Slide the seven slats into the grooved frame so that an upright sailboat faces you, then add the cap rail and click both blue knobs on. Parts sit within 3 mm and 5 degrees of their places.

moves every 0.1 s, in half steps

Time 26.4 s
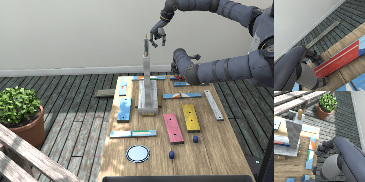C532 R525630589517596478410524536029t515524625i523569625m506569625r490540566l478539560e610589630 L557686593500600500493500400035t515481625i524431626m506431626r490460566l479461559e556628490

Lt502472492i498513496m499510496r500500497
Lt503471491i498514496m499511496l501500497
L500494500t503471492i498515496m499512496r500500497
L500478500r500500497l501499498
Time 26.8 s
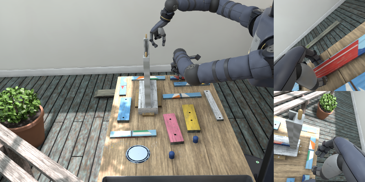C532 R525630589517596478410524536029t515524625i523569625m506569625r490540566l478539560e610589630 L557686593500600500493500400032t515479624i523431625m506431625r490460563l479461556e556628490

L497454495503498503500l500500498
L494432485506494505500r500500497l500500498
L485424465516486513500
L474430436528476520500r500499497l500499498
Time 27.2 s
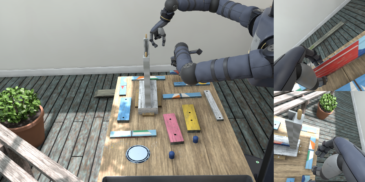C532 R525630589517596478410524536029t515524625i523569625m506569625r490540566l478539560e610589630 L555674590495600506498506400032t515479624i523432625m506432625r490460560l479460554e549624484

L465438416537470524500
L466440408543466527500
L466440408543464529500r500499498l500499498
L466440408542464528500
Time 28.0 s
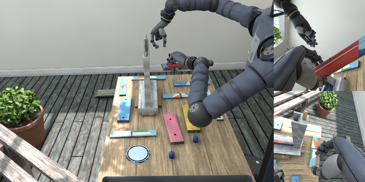C532 R527630584519595474413528539029t515524625i523569625m506569625r490540566l478539560e608588629 L538646554445570545528566430032t515479624i523432625m506432625r490457556l478459551e553644438

R529502410481518482500 L466452421536468526500e553548443
R531502404478520482500 L474464440528474520500e543534460
R529502413480518484500 L482478462519482515500
R521500435484514487500 L493492484
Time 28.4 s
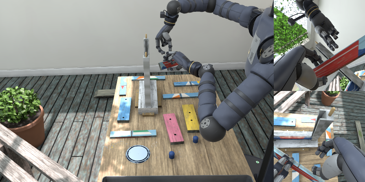C532 R533630564525587457423545545029t515524625i523569625m506569625r490540566l478539560e602587625 L532637541428551547527583452032t515479624i523432625m506432625r490457556l478459551e562651428

R514502460490508490500
R507502482
R501500496498502499500
L500500500
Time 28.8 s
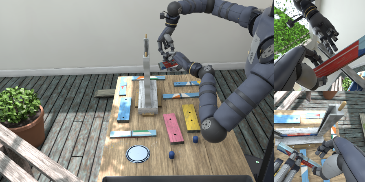C532 R535630558527584453427550547029t515524625i523569625m506569625r490540566l478539560e600588624 L532637541427550546527584453032t515479624i523432625m506432625r490457556l478459551e562652428

hold
hold
hold
L500498500
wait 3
R503510493500498500500t500506500i500495500m500495500
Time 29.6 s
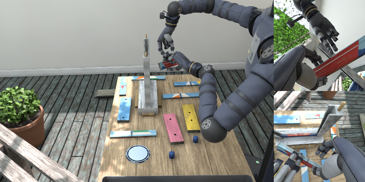C532 R535630558527584452427550547029t515525625i523569625m506569625r490540566l478539560e600588624 L532637541427550546527584452032t515479624i523432625m506432625r490457556l478459551e562652428

R507522485499496502500
R509534479500496503500t500506500i500495500m500495500
R509536479t500505500i500495500m500495500
R511532480500498500500t500505500i500495500m500495500
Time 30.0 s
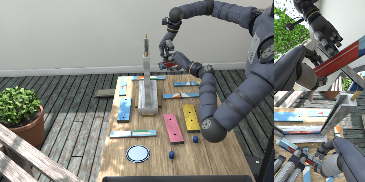C532 R537637554527584453425549545015t515532625i523562625m506562625r490540566l478539560e599591624 L532637541427550546527584452032t515479624i523432625m506432625r490457556l478459551e562652428

R508524486t500505500i500495500m500495500
R505514491t500505500i500495500m500495500 Lt502472492m500512496
Ri500495500m500495500
Rt500506498i500498499m500498499r500500499
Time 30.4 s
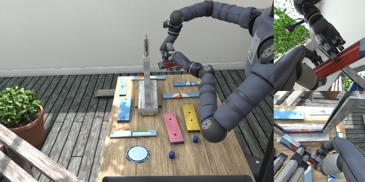C532 R538640553527584453425549544009t515534625i524558626m506558626r490540566l478539560e599592624 L532637541427550546527584452032t513479624i524432625m506431625r490457556l478459551e562652428

Rt501514495i499495498m500496497r500500498l501500498
Rt502521491i498492496m500493495r500500497
Rt502520492i498491496m499491495r500500497l501500497
Rt502520492i498489496m499490495r500500497
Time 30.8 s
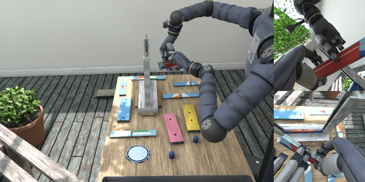C532 R538640553527584453425549544007t515537624i523559625m506559625r490540563l479539557e599592624 L532637541427550546527584453032t513479624i524432626m506431625r490457556l478459551e562652428

Rt502519493m499490496r500500497l501500497
Rr500500497 Lt503479495i499511497m500510497
Rr500500497l500500498 L501500498t501493499i500504499m500503499
Rr500500497l500500498 Lt500501500i500499500m500499500
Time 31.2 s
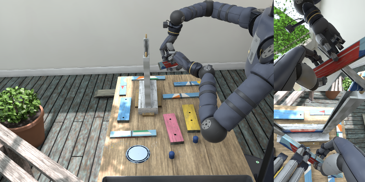C532 R538640553527584453425549544007t515536624i523558625m506558625r490539560l479539554e599592624 L532637541427550546527584453034t514480625i524431626m507431625r490457556l478459551e562652428

L503498497t500502500i500498500m500498500
Rr500501498l500501498 L505496497t500503500i500497500m500497500
L521484486t500504500i500496500m500496500
R500496500 L540472476t500510500i500488500m500489500r500502504l500500503
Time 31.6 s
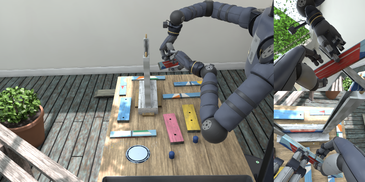C532 R537640553527584453425549544007t515536624i524558625m506558625r491540557l479540552e599592624 L535635539427550546527584453042t514484625i524427626m507427625r490457556l478459551e562652427

R493478497502496504500r499501499l500501499 L551466469t501509500i500487500m500488500r500501504l500501503e504500488
R483456492507492508500 L549470470r500502507l501502506e502500491
R470430489511486512500 L529480480r500500504l500501504
R460410486514482514500r500502499l500501499e471448472 L509494492r500500504l500500503
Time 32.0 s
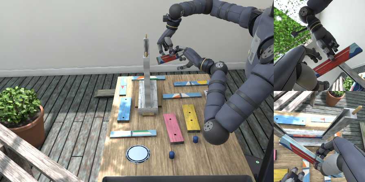C532 R533629551525588460419542541007t515536624i524558625m506558625r490541557l478541552e596588621 L543630533427550546527584452061t515491625i524415626m507416625r490459563l478460557e563652425

R454398484517478517500e469440465 Lm500499500r500500502l500500502
R451396481519474518500e467442458 Lr500500502
R443402478522470523500e466446452
R436412474524466527500e467448448 Lr500500501l501500501
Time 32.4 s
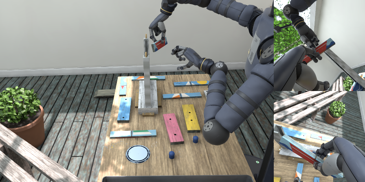C532 R521608548518596478407523528007t515536624i524558625m506558625r490543556l478542551e589576612 L542630534427550546527584453061t515492624i524415626m507415625r490459565l478460558e563652425

R430432472526464528500 Lr500501501
R430452472526462528500
R443474478521468525500 Lr500501501l500501501
R460488486513478518500
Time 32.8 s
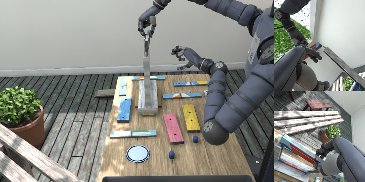C532 R507599543503600498400503506007t515536624i524558625m506558625r490543556l478542551e583570603 L542630533427550546527584453061t515492624i524415626m507415625r490460566l479461560e563652425

R479496494507490511500
hold
hold
hold
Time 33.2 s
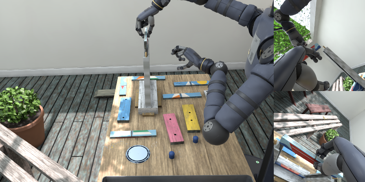C532 R506599543500600500400500504007t515536624i524558625m506558625r490543556l478542551e582570602 L542630534427550546527584453061t515492624i524415626m507415625r490460566l478461560e563652425

R500508500502498501500
R500516500503498503500
R502528501503500503500
R502536501503500503500
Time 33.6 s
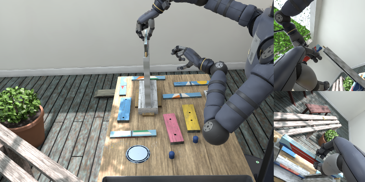C532 R506603543498600502400498503007t515536624i524558625m506558625r490543556l478542551e582571602 L542630534427550546527584453061t515492624i524415626m507415625r490460566l478461560e563652425

R500550500
R500562500e498524509
R500578500e498528509
R500592500
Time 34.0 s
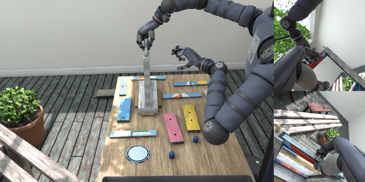C532 R505617543498600503400498503007t515536624i524558625m506558625r490543556l478542551e582576604 L542630534427550546527584453061t515492624i524415626m507415625r490460566l478461560e563652425

R502602501
R500604500
R500602500
R501600498e497546503
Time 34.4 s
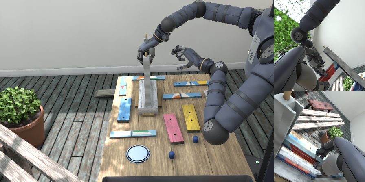C532 R505639543498600503400498503007t515536624i524558625m506558625r490543556l478542551e581588606 L542630534427550546527584453061t515492624i524415626m507415625r490460566l478461560e563652425

R500602500e497546500
R500600500e495548493
R502582501e497540495
R500542500e498524496
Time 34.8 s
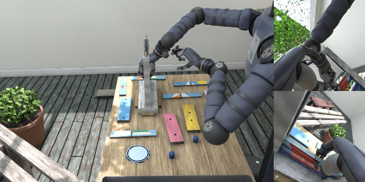C532 R505658543498600503400498503007t515536624i524558625m506558625r490543556l478542551e580597605 L542630534427550546527584452061t515492624i524415626m507415625r490460566l478461560e563652425

Re500506500
L503498500
Rt503520493
R500498500
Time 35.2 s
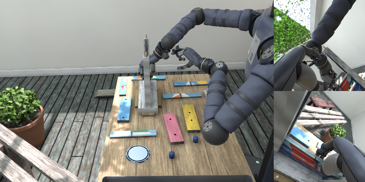C532 R505658543498600503400498503007t515536624i524558625m506558625r490543556l478542551e580598605 L543629534427550546527584453061t515492624i524415626m507415625r490460566l478461560e563652426

R500498500
R500490500
R500478500
R500462500
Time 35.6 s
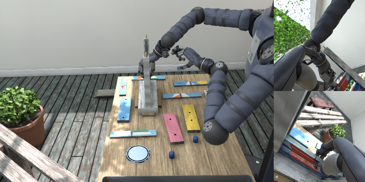C532 R505656543498600503400498503007t515536624i524558625m506558625r490543556l478542551e580597605 L543630534427550546527584453061t515492624i524415626m507415625r490460566l478461560e563652426

R502452501
R501446498
R501444498
R500444500
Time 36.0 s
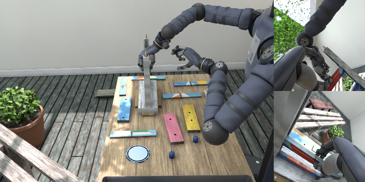C532 R506644543498600503400498503007t515536624i524558625m506558625r490543556l478542551e581592606 L543630534427550546527584453061t515492624i524415626m507415625r490460566l478461560e563652426

R500444500
R500444500e501466498
R500444500
R500444500
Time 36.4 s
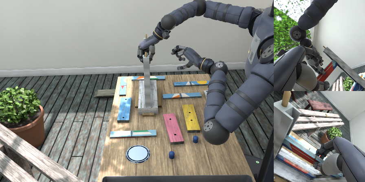C532 R506632543498600503400498503007t515536624i524558625m506558625r490543556l478542551e581586606 L543630534427550546527584453061t515492624i524415626m507415625r490460566l478461560e563652425

R501446498
R500446500
R500444500
R500444500
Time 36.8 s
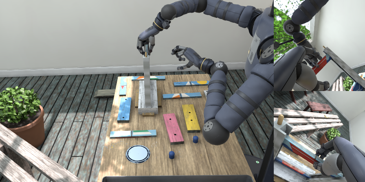C532 R505621543498600503400498503007t515536624i524558625m506558625r490543556l478542551e581581605 L543630534427550546527584453061t515492624i524415626m507415625r490460566l478461560e563652425

R500444500e502466491
R500446500
R500444500
R500444500
